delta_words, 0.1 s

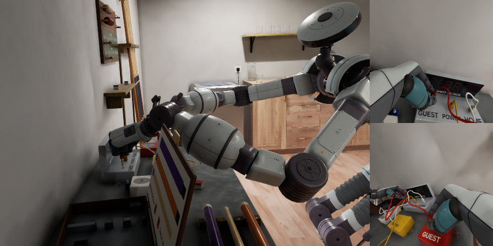R -134 352 1488, 13 54 -83, -97 -12 -22, 2, tips 20 42 153, 24 72 155, 9 56 78. L -237 336 1168, -25 72 65, 94 1 35, 0, tips 20 -43 153, 24 -73 156, 9 -56 79. Base. Camera 441, -1 20 98, 100 4 0

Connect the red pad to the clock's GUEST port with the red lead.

R right 0 close 2t502507498i501494498m500500500 L right 1 down 8 near 2 close 1t502492498i501509498m500501500 B500500500
